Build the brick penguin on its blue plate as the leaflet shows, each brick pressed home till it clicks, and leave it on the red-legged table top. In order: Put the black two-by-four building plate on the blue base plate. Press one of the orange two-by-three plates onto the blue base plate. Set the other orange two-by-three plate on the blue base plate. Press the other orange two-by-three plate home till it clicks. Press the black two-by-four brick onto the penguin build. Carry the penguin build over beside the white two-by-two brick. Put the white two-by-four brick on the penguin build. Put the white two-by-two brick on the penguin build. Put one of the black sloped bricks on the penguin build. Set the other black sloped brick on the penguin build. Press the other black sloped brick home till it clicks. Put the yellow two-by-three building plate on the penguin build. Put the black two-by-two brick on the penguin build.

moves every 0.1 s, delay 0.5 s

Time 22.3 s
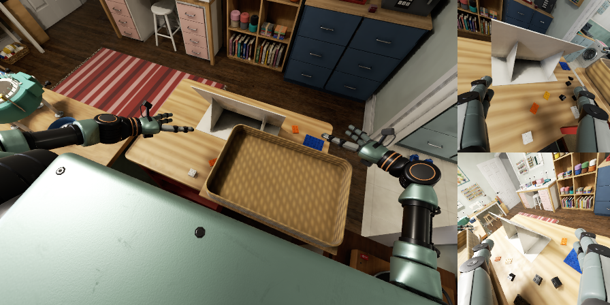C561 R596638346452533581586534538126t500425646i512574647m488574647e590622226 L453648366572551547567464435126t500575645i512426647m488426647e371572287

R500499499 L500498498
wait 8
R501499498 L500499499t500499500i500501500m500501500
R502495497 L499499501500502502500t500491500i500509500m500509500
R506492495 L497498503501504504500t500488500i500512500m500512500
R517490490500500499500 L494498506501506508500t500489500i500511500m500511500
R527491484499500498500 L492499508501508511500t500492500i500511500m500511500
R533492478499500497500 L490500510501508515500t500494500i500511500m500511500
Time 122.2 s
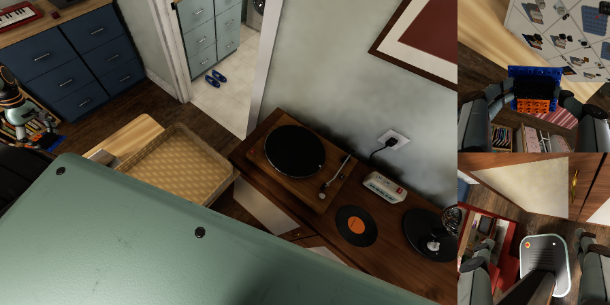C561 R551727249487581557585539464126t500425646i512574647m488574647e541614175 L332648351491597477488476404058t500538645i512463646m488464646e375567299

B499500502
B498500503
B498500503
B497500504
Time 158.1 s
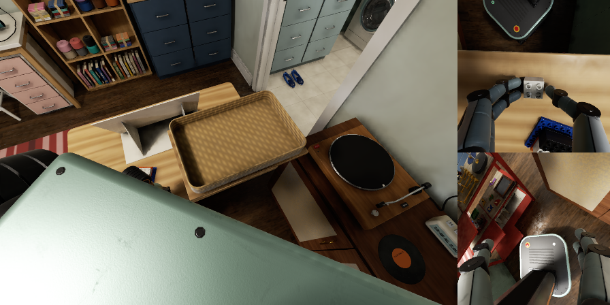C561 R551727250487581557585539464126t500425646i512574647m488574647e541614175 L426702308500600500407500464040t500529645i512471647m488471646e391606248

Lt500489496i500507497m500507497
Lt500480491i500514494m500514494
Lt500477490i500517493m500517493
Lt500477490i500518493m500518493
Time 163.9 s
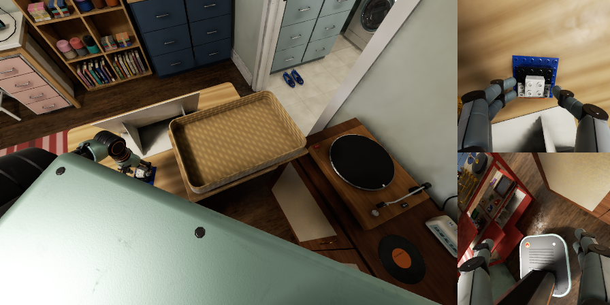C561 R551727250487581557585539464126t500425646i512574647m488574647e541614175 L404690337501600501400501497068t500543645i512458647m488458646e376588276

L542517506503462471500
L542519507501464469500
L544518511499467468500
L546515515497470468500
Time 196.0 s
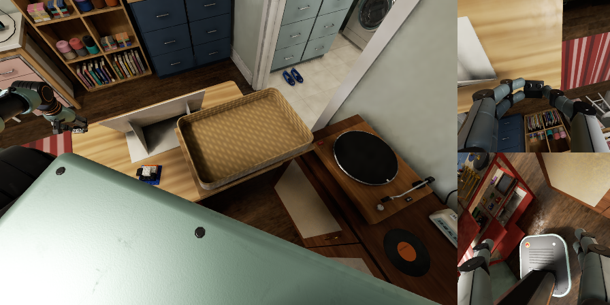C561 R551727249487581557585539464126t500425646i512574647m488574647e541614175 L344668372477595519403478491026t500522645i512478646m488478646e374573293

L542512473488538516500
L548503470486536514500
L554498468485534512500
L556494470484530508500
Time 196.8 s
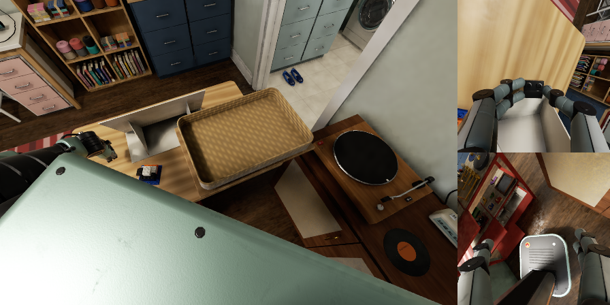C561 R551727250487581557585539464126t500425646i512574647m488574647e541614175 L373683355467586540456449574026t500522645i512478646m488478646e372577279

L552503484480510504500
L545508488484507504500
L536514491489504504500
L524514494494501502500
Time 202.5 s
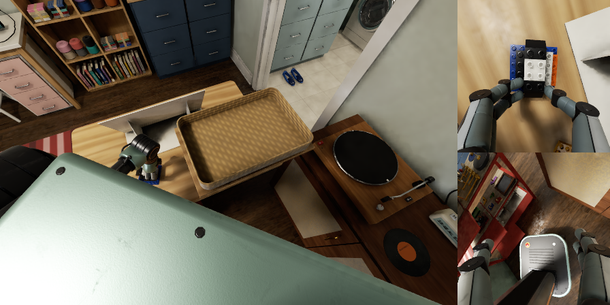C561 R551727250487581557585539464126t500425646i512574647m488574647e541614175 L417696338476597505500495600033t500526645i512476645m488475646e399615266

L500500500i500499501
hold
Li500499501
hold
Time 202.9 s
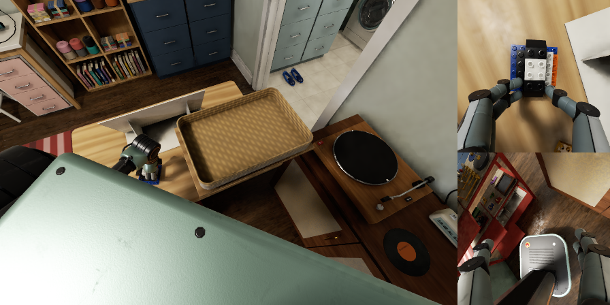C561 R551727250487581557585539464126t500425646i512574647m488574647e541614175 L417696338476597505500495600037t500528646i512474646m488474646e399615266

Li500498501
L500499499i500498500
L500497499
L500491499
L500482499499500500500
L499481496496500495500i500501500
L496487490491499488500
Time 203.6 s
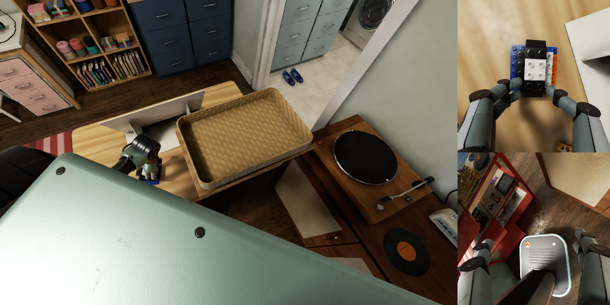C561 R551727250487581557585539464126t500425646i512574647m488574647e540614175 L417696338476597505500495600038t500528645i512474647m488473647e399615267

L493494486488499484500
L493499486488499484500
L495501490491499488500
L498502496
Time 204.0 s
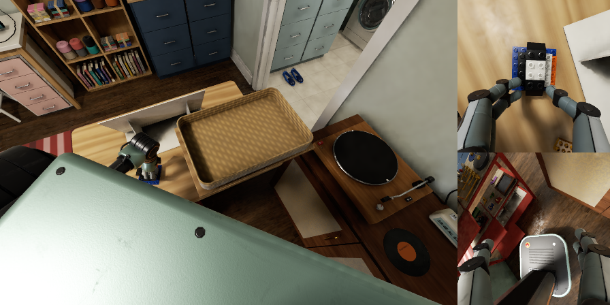C561 R551727250487581557585539464126t500425646i512574647m488574647e541614175 L417691337477597504500496600039t500528645i512472647m488473647e394611268

L501503499
L502504499
L501504499
L500504500
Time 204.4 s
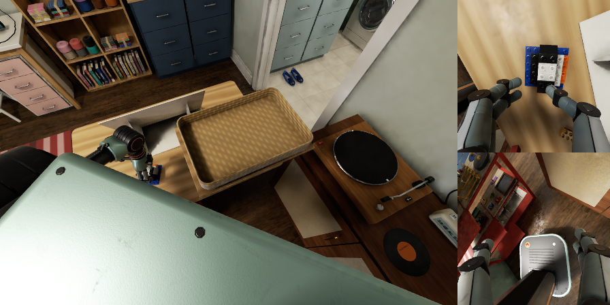C561 R551727250487581557585539464126t500425646i512574647m488574647e541614175 L415689332497599488500512599039t500528645i512473647m488473647e384600274

L500505500
L500505500t500502501
hold
Lt500504502
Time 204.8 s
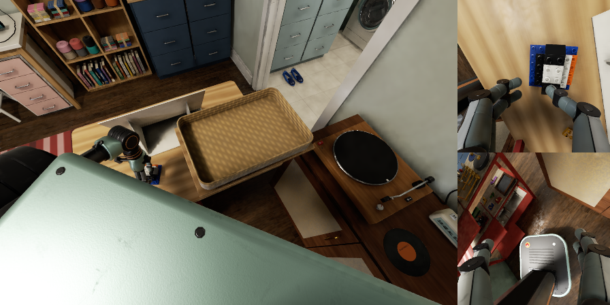C561 R551727250487581557585539464126t500425646i512574647m488574647e541614175 L415690331500599486500514599038t500528645i512473647m488473647e384601274

L500503498t500505502
L500500498t500506502
L500496499t500506502
L500492500t500506502
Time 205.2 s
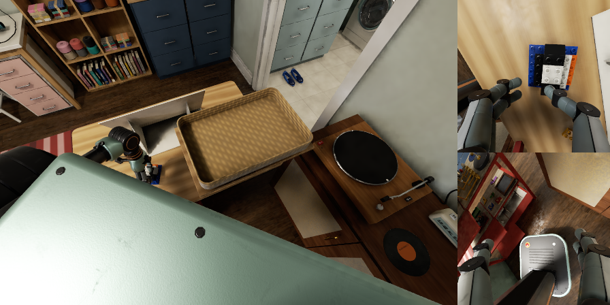C561 R551727250487581557585539464126t500425646i512574647m488574647e541614176 L415691332500599487500513599035t500525644i512473647m488473647e384601274

L501489500
L501488499t500500499
L501491498t500497499
L501496499
hold
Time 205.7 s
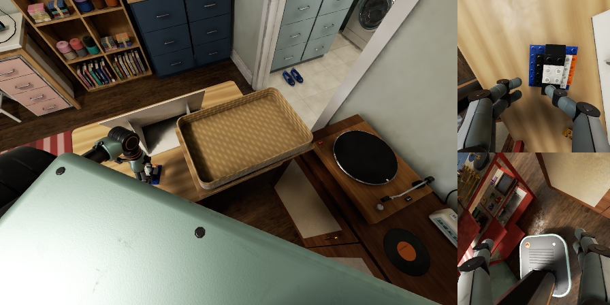C561 R551727250487581557585539464126t500425646i512574647m488574647e541614175 L415690332500599487500513599039t500529646i512473647m488473647e383600274

hold
hold
Lt500502501i500497501m500497501
Lt500513503i500486503m500486503
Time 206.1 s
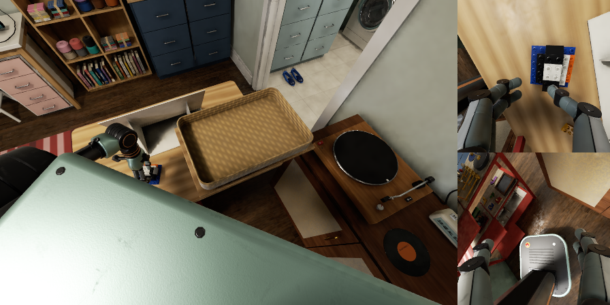C561 R551727250487581557585539464126t500425646i512574647m488574647e541614175 L415686331500599486500514599040t500530646i512473647m488473647e381596275

Lt500526504i500472504m500475503
Lt500537500i500461500m500462500
Lt500531497i500471497m500466496
Li500480496
Lt500510497m500491497
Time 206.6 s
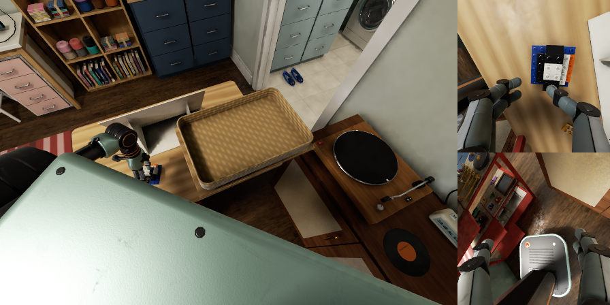C561 R551727250487581557585539464126t500425646i512574647m488574647e541614175 L415686331500599486500514599047t500533647i512469648m488468648e381596275

Lt500506498
hold
L501498500t500492500i500507500m500507500
L502495500502498501500t500487500i500512500m500512500
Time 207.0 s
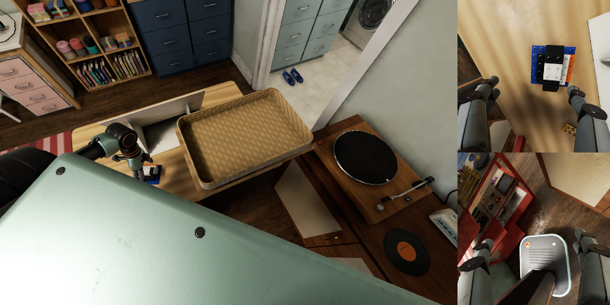C561 R551727250487581557585539464126t500425646i512574647m488574647e541614175 L415686331500599486500514599124t500570647i512431648m488429647e381596275

L504491500506492502500t500488500i500510499m500512500
L507490500513482504500t500491500i500510499m500511500
L510490500519472505500t500494500i500510500m500511500
L511493499521466503500t500494500i500512500m500512500
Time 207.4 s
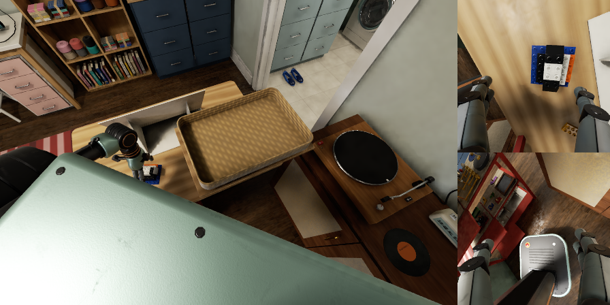C561 R551727250487581557585539464126t500425646i512574647m488574647e541614175 L415686331500599486500514599126t500573646i512428647m488429647e381596275

L510496499521463500500t500494500i500512500m500510500
L510499499521461497500t500493500i500504500m500505500
L509501499520458494500t500493500i500504500m500503500
L508502499518457491500t500499500i500501500m500501500
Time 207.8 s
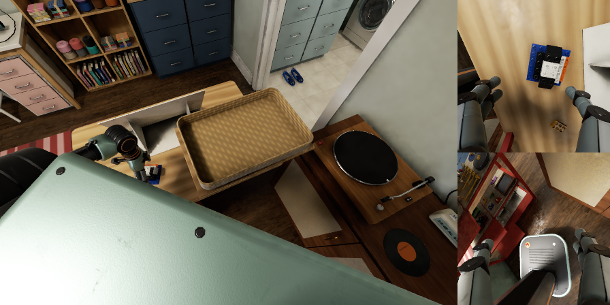C561 R551727249487581557585539464126t500425646i512574647m488574647e541614175 L417683332496600503475496597099t500559646i512443647m488444647e377590273

L508503500516457488500t500497500i500507500m500507500
L507504500514457485500i500502500m500501500
L507505501512457483500i500501500m500501500
L506506502509457482500t500490500i500506500m500505500
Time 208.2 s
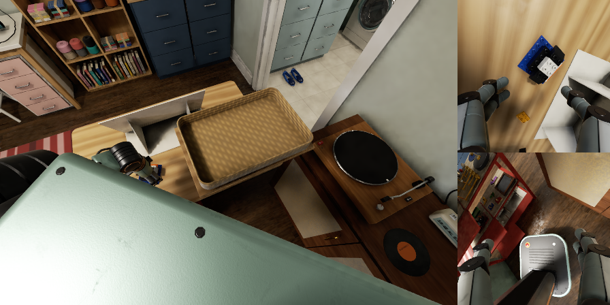C561 R551727250487581557585539464126t500425646i512574647m488574647e541614175 L421682332490595528428474564082t500551646i512452647m488453647e378593263

L507507503508457480500t500498500i500499500m500498500
L507507503507457479500
L507508503507457479500
L507507505507458479500
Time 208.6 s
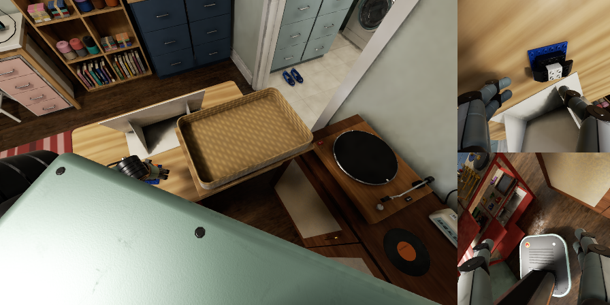C561 R551727250487581557585539464126t500425646i512574647m488574647e541614176 L423684333488591540401485504076t500549646i512456647m488456647e385600252

L508507506507458478500
L508508506506458478500
L509508508506458477500
L510507510507458476500
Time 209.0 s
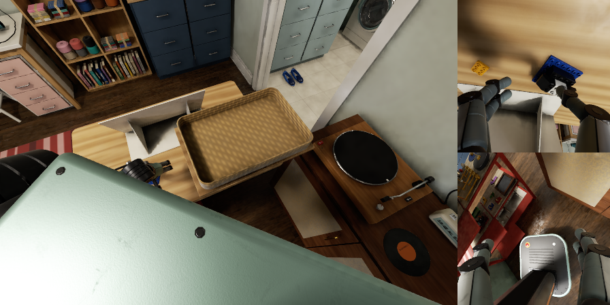C561 R551727250487581557585539464126t500425646i512574647m488574647e541614175 L426687334489590542418515445074t500546646i512455647m488455647e391606249

L510506511507459476500
L512506513507460476500
L513506515508462475500
L515505518511463473500
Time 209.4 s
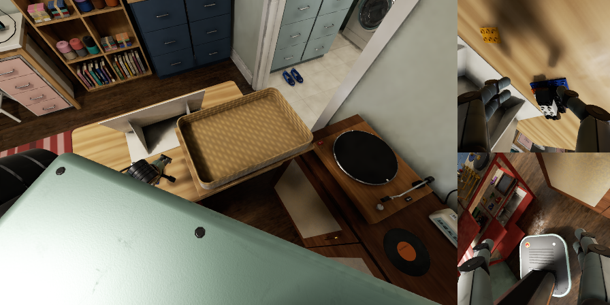C561 R551727250487581557585539464126t500425646i512574647m488574647e541614175 L429691337491589544473540413075t500547646i512455647m488454647e396610248

L517504520514464472500
L519502522516468472500
L521501524518472473500
L521500525518479478500
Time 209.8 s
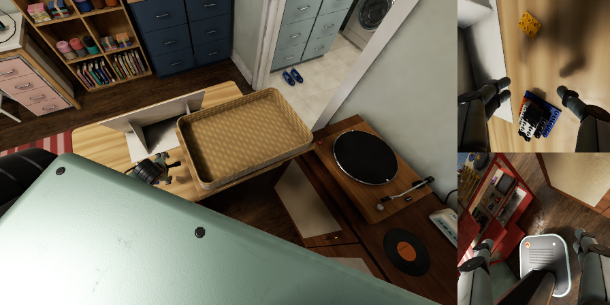C561 R551727250487581557585539464126t500425646i512574647m488574647e541614175 L434693342496587549539547421075t500547646i512455647m488454647e402615248

L519499521514487485500
L513498513508494492500
L507498507504498497500
hold
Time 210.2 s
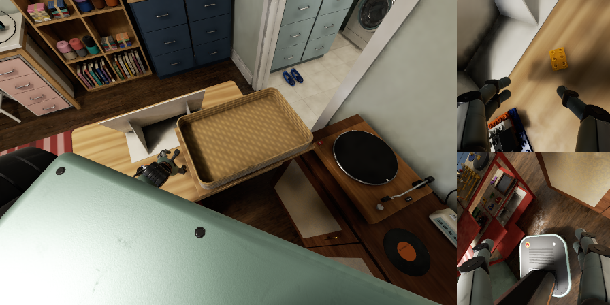C561 R551727250487581557585539464126t500425646i512574647m488574647e541614175 L442694352502575567585533460075t500547646i512455647m488454647e411620247

hold
hold
hold
L498503500
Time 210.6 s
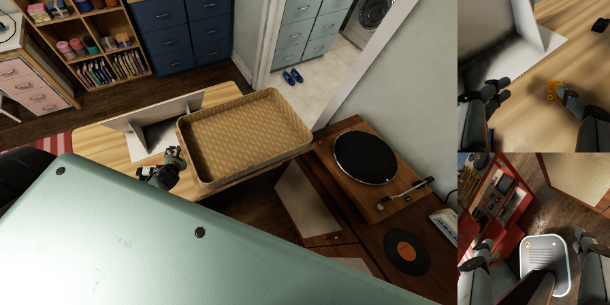C561 R551727250487581557585539464126t500425646i512574647m488574647e540614175 L448694359503564576594525475075t500547646i512455647m488454647e418623247

L496508501
L493513502
L492515503
L494512502
L498507501
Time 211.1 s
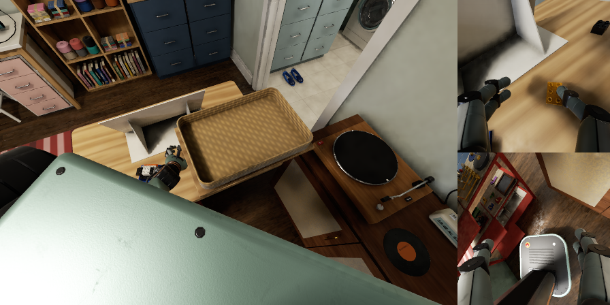C561 R551727250487581557585539464126t500425646i512574647m488574647e541614175 L448694359503564577594525475075t500547646i512455647m488454647e418623248

hold
hold
hold
L499502498499501501500
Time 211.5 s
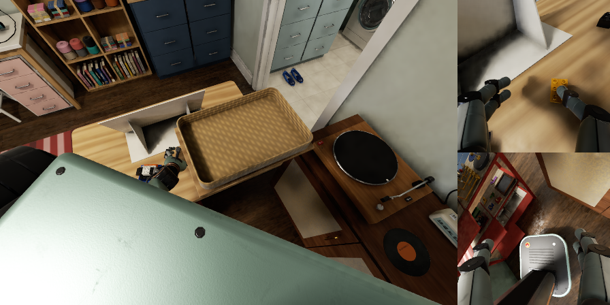C561 R551727250487581557585539464126t500425646i512574647m488574647e541614175 L445700360503564577594525475075t500547646i512455647m488454647e418624250

L497502496498504501500t500501499
L495502492496508501500
L493503489493511502500
L492503488492514502500t500502500
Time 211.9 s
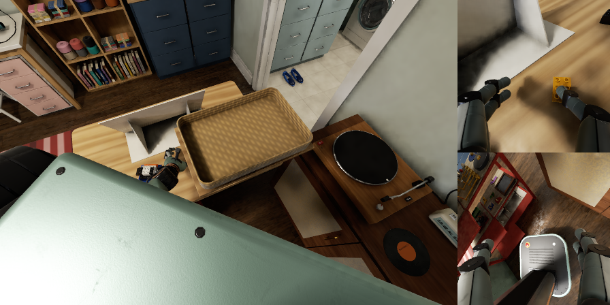C561 R551727250487581557585539464126t500425646i512574647m488574647e540614176 L445700360504564577594524475074t500546646i512455647m488454647e418624251

L492503487492515502500
L492503486492515503500t500503501
L493502486492515504500
L493503485492516504500t500504501
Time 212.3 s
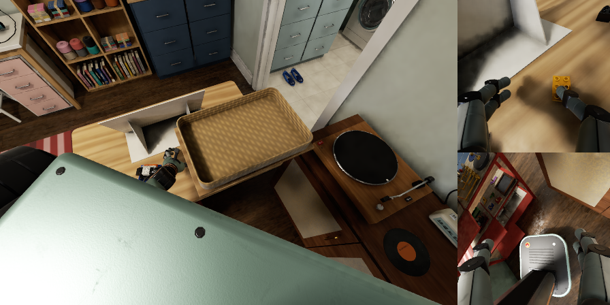C561 R551727250487581557585539464126t500425646i512574647m488574647e540614175 L444701358509567574591524467074t500545645i512455647m488454647e413622251

L494503485492516504500
L494503485492516505500
L495503484493516505500
L496503484494516505500t500503500
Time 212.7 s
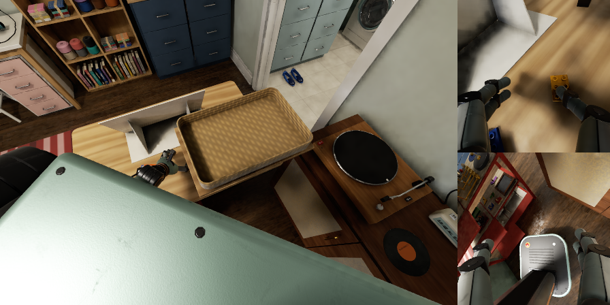C561 R551727250487581557585539464126t500425646i512574647m488574647e541614176 L442701354522574564582521447074t500545645i512455647m488454647e403617253

L496503484494516506500
L496503484494516507500
L497504484494516507500
L497504484494516506500
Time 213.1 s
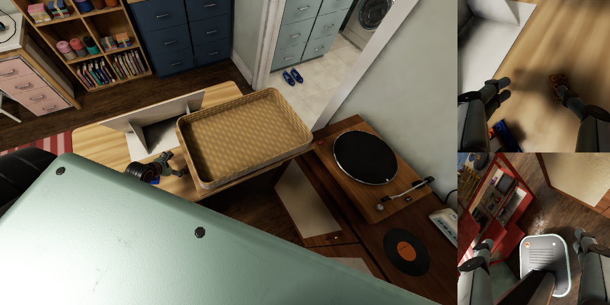C561 R551727250487581557585539464126t500425646i512574647m488574647e540614176 L440701348530581550568518429075t500547646i512455647m488454647e395612256

L497504484495514506500
L498503488497511505500
L499503492498507504500t500502500
L499503495
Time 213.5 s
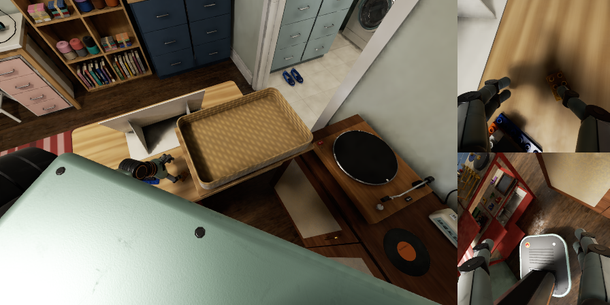C561 R551727250487581557585539464126t500425646i512574647m488574647e540614176 L438701341534587536549516414076t500547646i512455647m488454647e392609258

hold
hold
L499497498t500495494i500508490m500508491
L501492499499499501500t500490489i500512485m500512486
